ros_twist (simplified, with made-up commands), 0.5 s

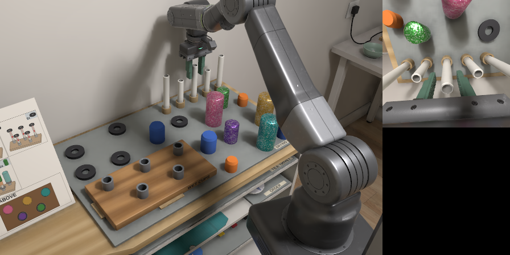R 751 70 125, 0 0 -100, -35 94 0, 41. Base. Camera -401 497 839, 74 -27 -62, -32 -95 3

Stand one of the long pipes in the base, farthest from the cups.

twist: {linear: {x: 0.001, y: 0.000, z: 0.000}, angular: {x: 0.00, y: 0.00, z: 0.00}}
gripper: {position: 0.001}
cmd_vel: {linear: {x: 0.000, y: 0.000}, angular: {z: 0.000}}
